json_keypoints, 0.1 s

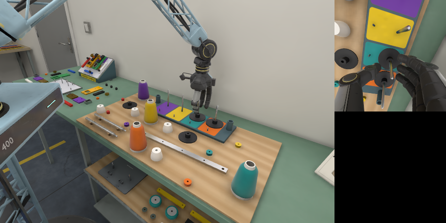R 719 407 91, 3 4 -100, 47 88 5, 41, tips 0 -36 175, 30 27 178, 0 28 178, -30 27 178. Base. Camera 531 -416 526, 3 87 -49, 100 -3 2
{"arm": {"points": [715.2, 401.8, 210.4, 704.4, 380.2, 88.9, 733.1, 434.1, 92.2], "thumb": [0.0, -36.4, 175.5], "index": [30.3, 26.9, 177.7], "middle": [0.0, 28.1, 177.6], "ring": [-30.3, 27.2, 177.7]}, "base": [0.0, 0.0, 0.000]}

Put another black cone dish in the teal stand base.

{"arm": {"points": [712.6, 395.9, 258.1, 702.7, 376.5, 136.8, 728.9, 425.6, 139.7], "thumb": [0.0, -30.4, 175.4], "index": [30.3, 27.2, 177.7], "middle": [0.0, 27.4, 177.5], "ring": [-30.3, 27.5, 177.7]}}
